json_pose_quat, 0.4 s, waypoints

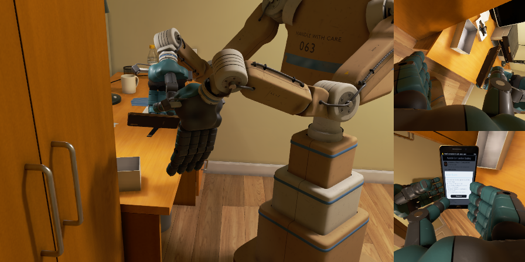R 593 -185 215, 41 58 -71, -27 -66 -70, 47, tips 0 -38 180, 43 35 184, 14 35 184, -14 35 184, -43 35 184. L 670 -55 206, 12 -64 -76, -9 -77 64, 156, tips 0 97 180, 43 -93 183, 14 -93 183, -14 -93 183, -43 -93 183. Camera 1195 684 589, -59 -72 -38, -78 63 1
{"right": {"position": [0.593, -0.185, 0.215], "rotation": [0.354, -0.900, 0.209, -0.146], "gripper": 0.047, "thumb": [0.000, -0.038, 0.180], "index": [0.043, 0.035, 0.184], "middle": [0.014, 0.035, 0.184], "ring": [-0.014, 0.035, 0.184], "little": [-0.043, 0.035, 0.184]}, "left": {"position": [0.670, -0.055, 0.206], "rotation": [0.341, 0.937, -0.022, 0.072], "gripper": 0.156, "thumb": [0.000, 0.097, 0.180], "index": [0.043, -0.093, 0.183], "middle": [0.014, -0.093, 0.183], "ring": [-0.014, -0.093, 0.183], "little": [-0.043, -0.093, 0.183]}}

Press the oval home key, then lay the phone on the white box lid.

{"right": {"position": [0.627, -0.161, 0.227], "rotation": [0.296, -0.880, 0.353, -0.112], "gripper": 0.032, "thumb": [0.000, -0.011, 0.171], "index": [0.043, 0.021, 0.181], "middle": [0.014, 0.021, 0.181], "ring": [-0.014, 0.021, 0.181], "little": [-0.043, 0.021, 0.181]}, "left": {"position": [0.645, -0.009, 0.218], "rotation": [0.305, 0.940, -0.073, 0.132], "thumb": [0.000, 0.097, 0.181]}}
